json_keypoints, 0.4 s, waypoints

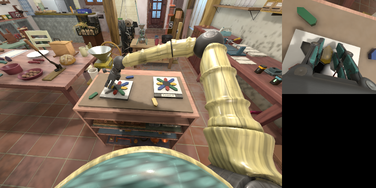R 759 154 64, 15 51 -85, 96 -28 0, 36. Head -9 45. Camera 130 -13 553, 70 -11 -71, -15 -99 0
{"arm": {"points": [741.4, 92.3, 165.5, 732.3, 161.5, 64.0, 786.1, 145.8, 63.9]}, "head": [-0.152, 0.788]}

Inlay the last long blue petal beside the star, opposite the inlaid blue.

{"arm": {"points": [764.2, 67.7, 192.0, 746.5, 137.4, 90.4, 810.9, 122.3, 90.4]}}
